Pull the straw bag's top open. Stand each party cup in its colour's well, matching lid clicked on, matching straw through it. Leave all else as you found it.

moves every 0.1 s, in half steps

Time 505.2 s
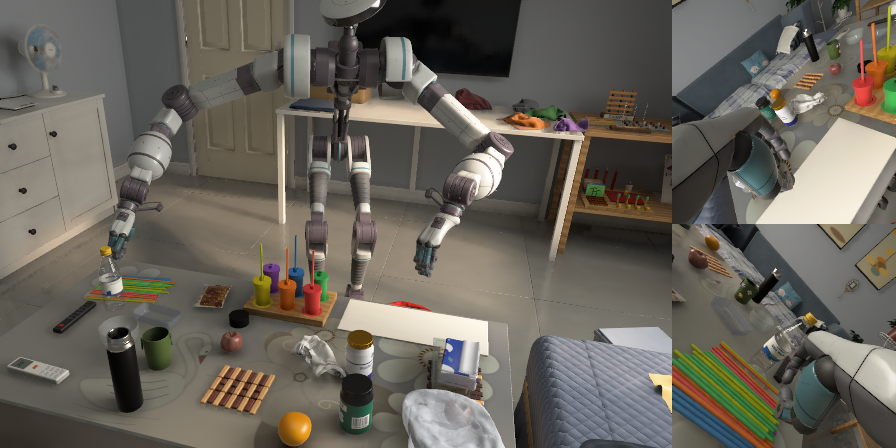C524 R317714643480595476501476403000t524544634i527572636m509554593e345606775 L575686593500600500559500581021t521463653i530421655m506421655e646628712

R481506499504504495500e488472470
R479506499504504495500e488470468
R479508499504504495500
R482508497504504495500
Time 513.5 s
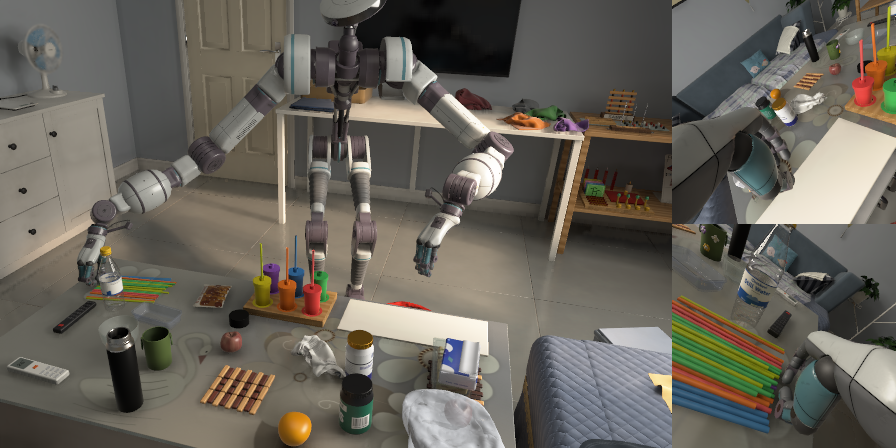C524 R295739643499600493481493402000t524545634i527572636m509554593e375650745 L575685593500600500559500581021t521463653i530421655m506421655e646628712

hold
hold
R503500499
R507498498
R515498499
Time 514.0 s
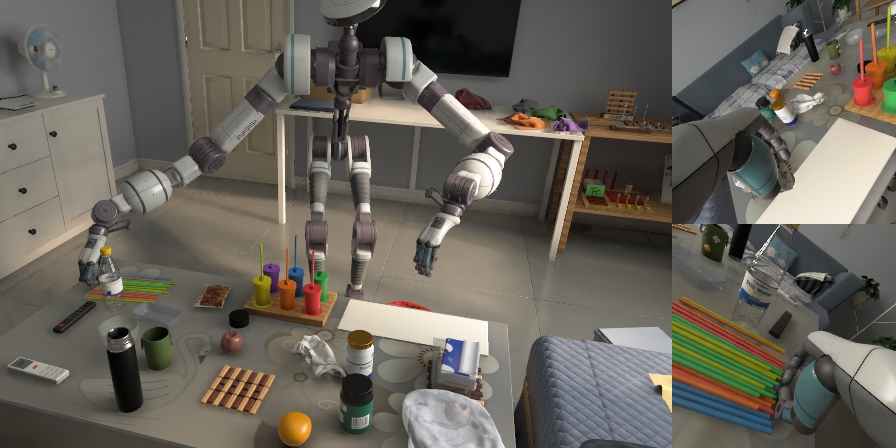C524 R296739643499600493481493402000t524545634i527572636m509554593e375651746 L575686593500600500559500581021t521463653i530421655m506421655e646628712

R522500500
R524502498
R525500496
R520500499
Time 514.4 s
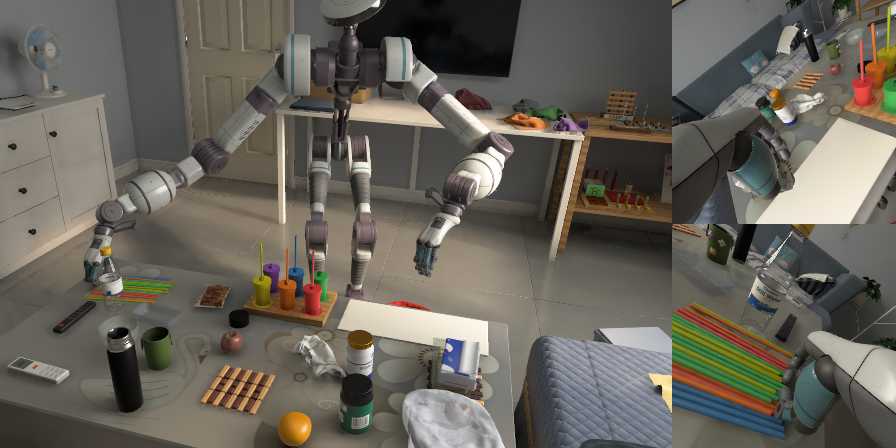C524 R302739643499600493481493402000t524545634i527572636m509554593e377653750 L575686593500600500559500581021t521463653i530421655m506421655e646628712

R513500499
hold
R502504501
hold
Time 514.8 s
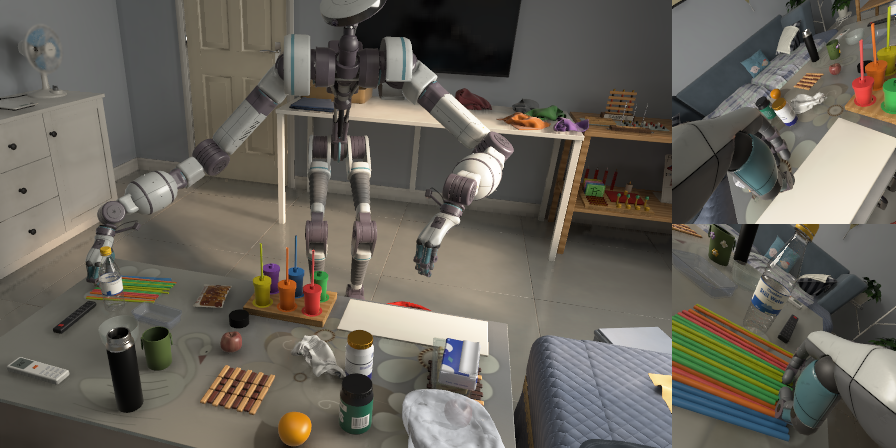C524 R303739642499600493481493402000t524545633i527572636m509554593e378654751 L575686593500600500559500581021t521463653i530421655m506421655e646628712

hold
hold
hold
Rt500501500i500498500
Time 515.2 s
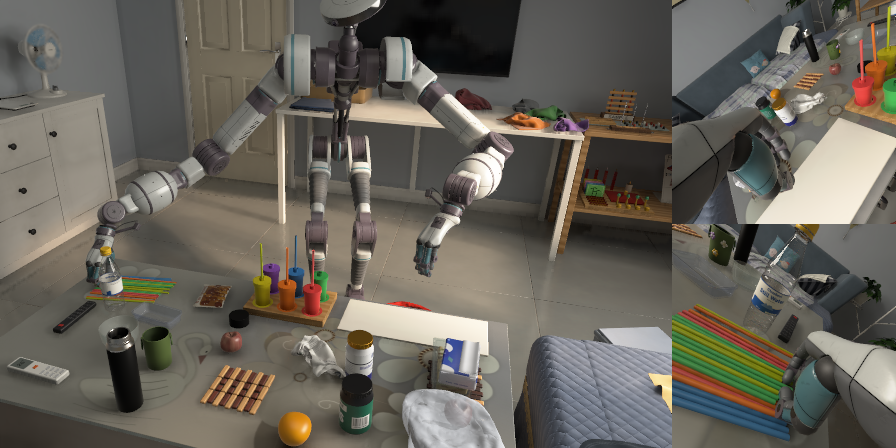C524 R303739642499600493481493402000t524545633i527572636m509554593e378654751 L575686593500600500559500581021t521463653i530421655m506421655e646628712

Rt500505500i500495500
Ri500495500
Rt500504500i501495500
Rt500500499i500498498
